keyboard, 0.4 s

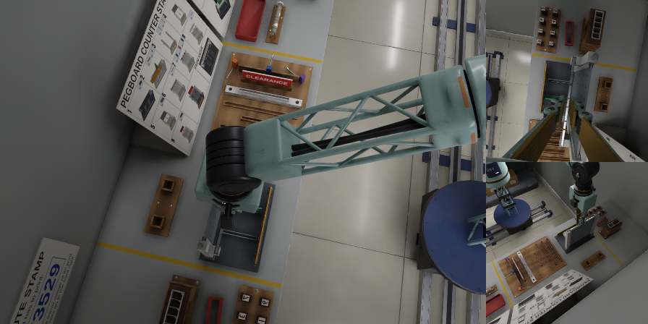R -33 886 190, -6 100 1, -97 -6 22, 12. Camera 1096, 0 95 32, 100 0 0

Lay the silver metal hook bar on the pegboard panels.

> d1 r51 z16
